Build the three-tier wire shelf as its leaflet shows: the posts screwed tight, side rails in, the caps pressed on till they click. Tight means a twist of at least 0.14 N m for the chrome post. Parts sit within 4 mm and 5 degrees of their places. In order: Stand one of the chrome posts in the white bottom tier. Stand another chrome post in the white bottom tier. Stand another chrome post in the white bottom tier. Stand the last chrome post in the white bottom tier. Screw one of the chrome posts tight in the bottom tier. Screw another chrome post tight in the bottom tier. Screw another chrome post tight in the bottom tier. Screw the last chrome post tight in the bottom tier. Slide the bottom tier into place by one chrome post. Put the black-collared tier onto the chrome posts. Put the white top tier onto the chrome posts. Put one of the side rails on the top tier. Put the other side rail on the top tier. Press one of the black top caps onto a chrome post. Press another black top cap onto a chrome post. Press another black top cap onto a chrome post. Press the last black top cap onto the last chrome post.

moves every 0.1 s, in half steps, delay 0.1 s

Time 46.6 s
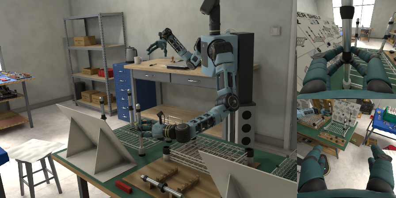C515 R515555755461555426409489541111t519434631i519566631m481566631r481434631e586581784 L483622561415502552552501585013t518515629i519487630m481487630r481515630e591605576

L502510499
L502510499
L503508501
L502508499
Li499527485m499528484r499471484
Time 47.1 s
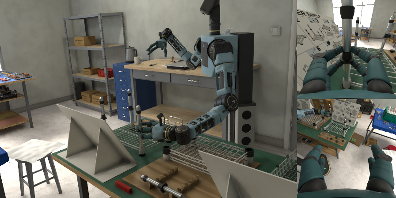C515 R515555756461555426409489541111t519434631i519566631m481566631r481434631e586581784 L483624562415501552552501585013t519515629i519487630m481487630r481515630e590605576

L502500499
hold
hold
hold
hold
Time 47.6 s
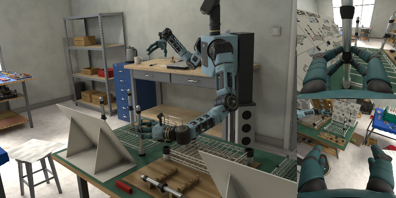C515 R515555756461555426409489541111t519434631i519566631m481566631r481434631e586581784 L483624562415502552552501585013t519515629i519487630m481487630r481515630e590605576

hold
L502500499500504500500t500486494i499523488m499525487r499475487
L501500497500508500500t500494498i500510496m500511496r500489496
L501500497500510500500t500501500i500499500m500499500r500501500
Lt500503500i500497500m500497500r500503500
Lt500503500i500497500m500497500r500503500
L504500499t500502500
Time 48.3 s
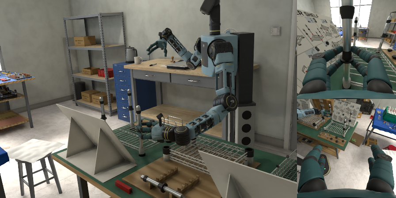C515 R515555756461555426409489541111t519434631i519566631m481566631r481434631e586581784 L483624562417502556556501583017t519517630i519484630m481485631r481518630e588604575

L514498491
L529496480i500497500m500497500
L552488460496498499500t500501500i500496500m500496500r500502500
L570474438488496495500t500502501i500496501m500496500
L566442410469490482500t500502501m500497500r500502501
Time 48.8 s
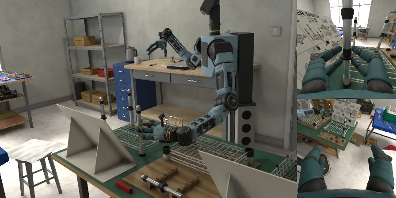C515 R515555756461555426409489541111t519434631i519566631m481566631r481434631e586581784 L487624559417502556556501583022t519519630i519481630m481481631r481519630e591603574

L547408391449486472500t500502501
L526386378432480463500
L516382378422478460500m500499500r500501500
L516404378420476458500
L519436376417476457500
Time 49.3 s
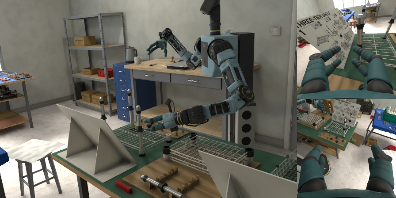C515 R515555755461555426409489540111t519434631i519566631m481566631r481434631e586581784 L496609538416534541549519585027t519521631i519478631m481479631r481521631e604592560

L529484373417476457500e520410445
L538530370419476456500e515428462
L545574372422476458500e513448475
L553606376425478461500
L557628381429478462500
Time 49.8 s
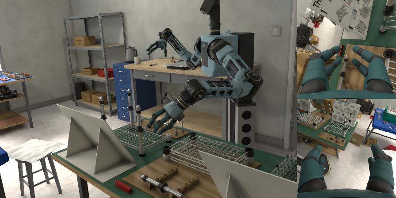C515 R515555755461555426409489541111t519434631i519566631m481566631r481434631e586581784 L502607512428570499547549573027t519522631i519478631m481478631r481522631e608575549

L555636388434480464500
L541636397444482469500
L522624409455486477500
L505596431470492484500
L494564454
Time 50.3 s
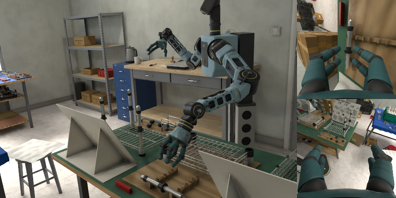C515 R515555755460555426409489541111t519434631i519566631m481566631r481434631e586581784 L510633489447575460552565555027t519522631i519478631m481478631r481522631e604573547

L495536477
hold
hold
hold
hold
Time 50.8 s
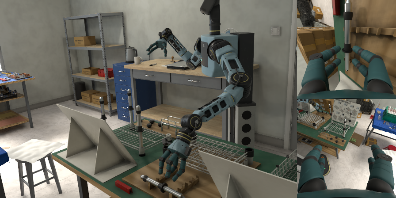C515 R515555755461555426409489541111t519434631i519566631m481566631r481434631e586581784 L509641483451574454554567551027t519522631i519478631m481478631r481522631e597575548

hold
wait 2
L503500503
hold
hold
L501500502
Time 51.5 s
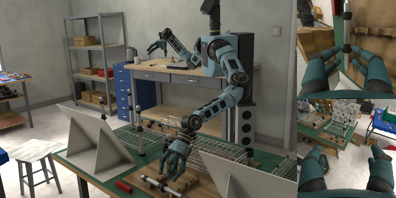C515 R515555755461555426409489541111t519434631i519566631m481566631r481434631e586581784 L509641483451574454554567551027t519522631i519478631m481478631r481522631e597576548

hold
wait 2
L499506496
L493516490
L484530482500498500500
L476538476
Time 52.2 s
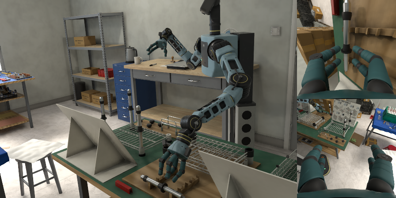C515 R515555755461555426409489541111t519434631i519566631m481566631r481434631e586581784 L509642483451574454554567551027t519522631i519478631m481478631r481522631e596576548

L474536477
L479528481
L489516491
hold
hold
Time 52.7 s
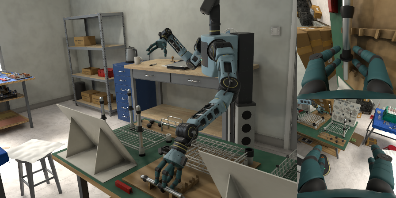C515 R515555755461555426409489541111t519434631i519566631m481566631r481434631e586581784 L504649479452574454553567552027t519522631i519478631m481478631r481522631e585580551

hold
hold
L499502498t500496500i500505500m500504500r500495500
L499504498
L499504498t500496500i500505500m500504500
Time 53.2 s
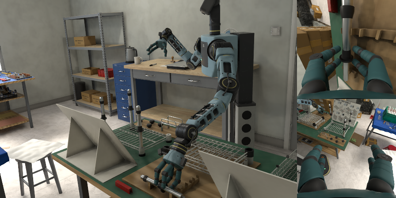C515 R515555755461555426409489541111t519434631i519566631m481566631r481434631e586581784 L504649479452574453553567552026t519521631i519479631m481478631r481522631e584581551

Lt500496500i500505500m500504500r500495500
Lt500496500i500501500m500504500
Lt500498499i500505498m500503499r500496499
Lt500493497i500514494m500512495r500488495
L502496499t500488495i500523490m500520491r500481491
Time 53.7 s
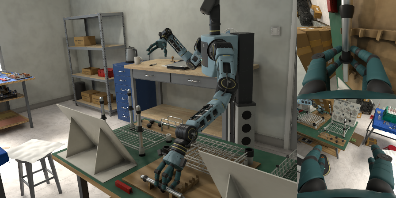C515 R515555755461555426409489541111t519434631i519566631m481566631r481434631e586581784 L504650478452574453553567552017t519516631i519483631m481483631r481516631e583581552

L502486499t500488495i500522490m500520491r500480491
L503468501t500486494i500525488m500523489r500478489
L503438503
L504414513505504503500
L510398545521510508500m500521490
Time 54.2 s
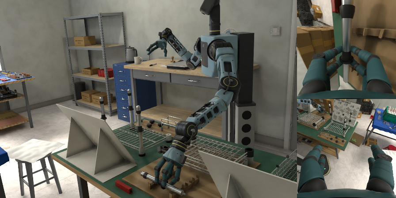C515 R515555755461555426409489540111t519434631i519566631m481566631r481434631e586581784 L504645478452574453553567552013t519515630i519485630m481485630r481514630e586579550

L515398586542520512500
L519406626558528517500
L521412653570534522500
L524416662575538524500
L527420665577538526500
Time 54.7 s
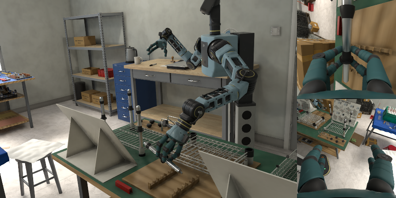C515 R515555755461555426409489540111t519434631i519566631m481566631r481434631e586581784 L507627498440579485555554563013t519515630i519485630m481485630r481514630e602571546

L530428667577540526500
L529438671577538526500e539548538
L530448675576538526500e534550542
L529456678575536524500e530552547
L530468679572534523500e528556554
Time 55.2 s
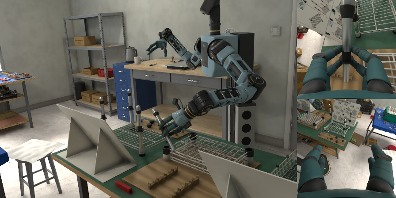C515 R515555755461555426409489541111t519434631i519566631m481566631r481434631e586581784 L512615533431562537564530570013t519515630i519485630m481485630r481514630e613580553

L528476682570534522500e525560559
L529488684565532521500e523562566
L530496686564530522500e521562573
L528502686561528520500e517560581
L528510680559528519500e512556582
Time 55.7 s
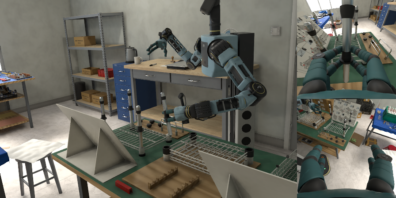C515 R515555755461555426409489541111t519434631i519566631m481566631r481434631e586581784 L516611565435532569575511566013t519515630i519485630m481485630r481514630e619591565

L522528648549524516500e500550573
L518546610536518514500e491540557
L510550564521510508500
L506544532
L504528511
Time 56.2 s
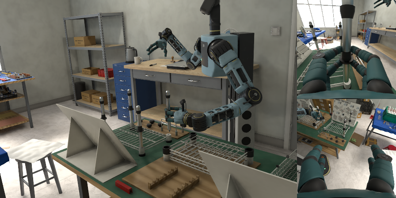C515 R515555756461555426409489541111t519434631i519566631m481566631r481434631e586581784 L520617593444502583583501556013t519515630i519485630m481485630r481514630e619600578

L503514503
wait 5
L501498497
hold
hold
L500500500
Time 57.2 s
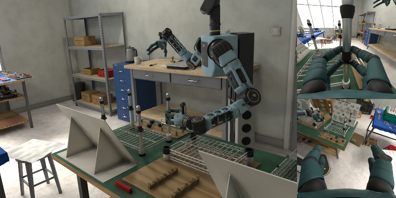C515 R515555756461555426409489541111t519434631i519566631m481566631r481434631e586581784 L520620594444501583583500556013t519515630i519485630m481485630r481514630e618601579

L497500503
L494502508
L493502511
L495504510
L498508507
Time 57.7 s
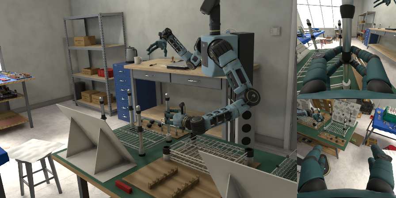C515 R515555756461555426409489541111t519434631i519566631m481566631r481434631e586581784 L519620595445501583583500555013t519515630i519485630m481485630r481514630e618601579

L501510504
L503512501
L502512499
L502512499
L502512499
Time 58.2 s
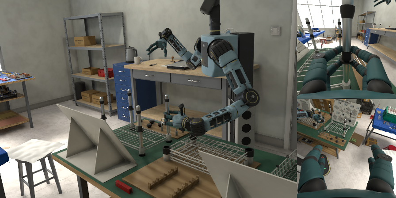C515 R515555756461555426409489541111t519434631i519566631m481566631r481434631e586581784 L519623596445501583583500555013t519515630i519485630m481485630r481514630e617602580

L502512499
L502510499
L502508499
L501506497
hold
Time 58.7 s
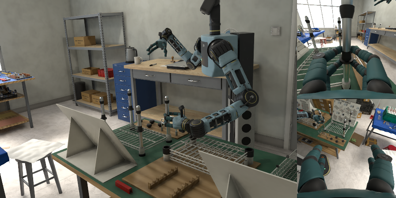C515 R515555756461555426409489541111t519434631i519566631m481566631r481434631e586581784 L519624596444500583583500556013t519514630i519485631m481485630r481514630e616603580

L502500499
hold
hold
hold
hold
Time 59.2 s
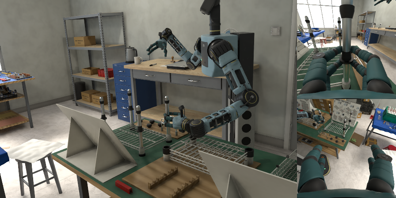C515 R515555756461555426409489541111t519434631i519566631m481566631r481434631e586581784 L519624596444501583583500556013t519514630i519485631m481485630r481514630e616603580

hold
R494482487489498504500t500508500i500492500m500492500r500508500e503494503 L501500497501506502500t499491496i500516493m500514494r500485493
R481460474471498509500t500512500i500488500m500488500r500512500e501494504 L501500497501510502500t500498499i500504499m500503499r500496499
R460420452443496518500t500511500e482504495 Lt500502500i500498500m500498500r500502500
R440384437416496525500t500511499i500489499m500489499r500511499 L501500497t500503500i500497500m500496500r500503500
R424350438388496525500t500511500i500489500m500489500r500511500 Lt500506500i500493500m500494500r500507500
R413328452372498520500t500511500i500489500m500489500r500511500 L501500497t500508501i500492500m500493501r500508500
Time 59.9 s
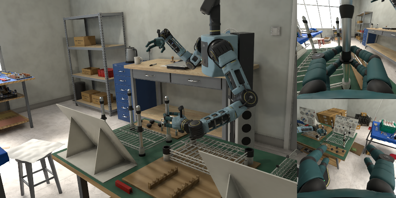C515 R509545749459533415409492541090t519447631i519554631m481554631r481446631e584581784 L519624596448500585585500552018t519517630i519483631m481483630r481517630e615603579

R403322480358500508500t500512500i500488500m500488500r500512500 L506498487t500506501i500494500r500506501
R391326507351502495500t500512500i500489500m500489500r500511500 L516496476
R374352534348504479500t500512500i500489500m500489500r500511500 L531492452
R356384550349502462500t500512500i500488500m500488500r500512500 L542480434
R334434553354502444500t500511500i500488500m500488500r500512500 L542444434
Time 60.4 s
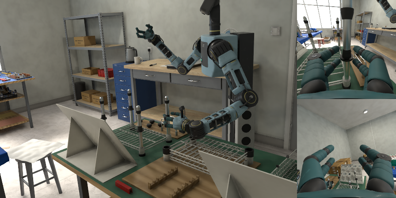C515 R492513745458460418409521536060t519463631i519539631m481539631r481461631e565589770 L520624594448500585585501552032t519524631i519476631m481477631r481524631e615602578

R317480546362500429500t500505500i500489500m500489500r500511500 L532400448
R311530520377498415500t500504500i500494500m500494500r500505500 L521362468
R317570493393496406500t500503499i500497499m500497499r500503499 L514342483500502500500e533462471
R336608466410496403500t500508498i500491497m500491497r500509497e500366611 L507330496501504497500e523460466
R355642452426496398500t500501500i500499500m500499500r500502500e489346598 L496336514501506491500e507460456
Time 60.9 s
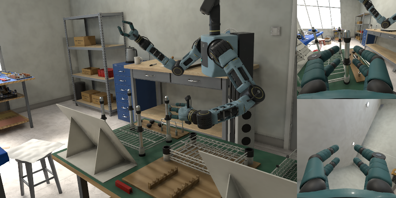C515 R453504752428435476436576485034t519475631i519526631m481526631r481474631e555585765 L526606583448501585585500552032t519524631i519476631m481476631r481524631e622596573

R381668437441498393500e476354562 L464386558500516473500e474460437
R406680421454494389500e462374527 L428450605497524453500e430456413
R437682400468492386500 L401504645488528435500e386440393
R464678388477488390500t500499500 L393532660475524428500e351416388
R495652392487486401500 L405538644464512432500
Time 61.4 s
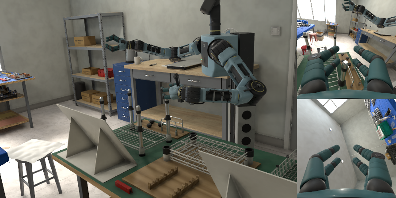C515 R428534738401488490495585447031t519476631i519524631m481524631r481476631e549561776 L518587596460512591589483542032t519524631i519476631m481476631r481524631e615587560

R516624405493486418500 L420538618454498441500e354390425
R529600419497486430500 L430534591449488451500e366422461
R542596422501486430500 L426528572440474458500e367470498
R563610413505486417500 L401524552426450465500e355504532
R592624406513482402500 L376508525415422477500e347514553
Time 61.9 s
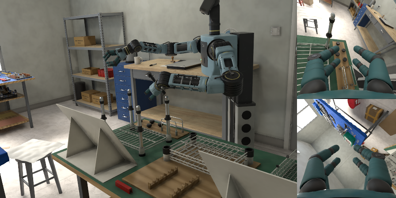C515 R430561720411542482544570444032t519476631i519524631m481524631r481476631e542552771 L501595620476551583578460548032t519524631i519476631m481476631r481524631e586572547

R626624409521480388500 L359482486417400497500
R652608424530480383500 L367458458430398518500
R670582446538480387500 L398448451450416528500
R662554467539482397500e462476428 L435454460469442527500
R632532485535484420500e470478440 L467472475485466517500
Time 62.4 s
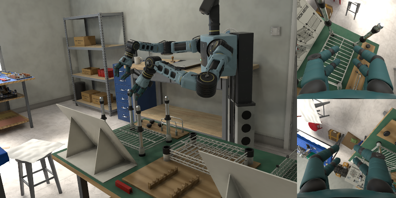C515 R450584705455588483583535457032t519476631i519524631m481524631r481476631e534549759 L478596618452581532540487591032t519524631i519476631m481476631r481524631e561574556

R592518494526488443500e479484454
R552508500515494468500e486492471
R525504500507498483500e492494482
Re497496490
hold
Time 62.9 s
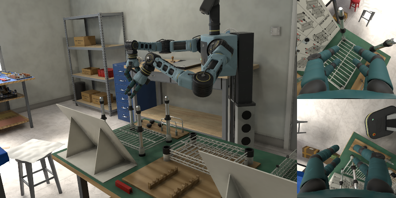C515 R472590702499600500595501468032t519476631i519524631m481524631r481476631e531546752 L471592613440579514521499598032t519524631i519476631m481476631r481524631e559573558

R503498501 L503496501
hold
hold
hold
R503498503 L503498503
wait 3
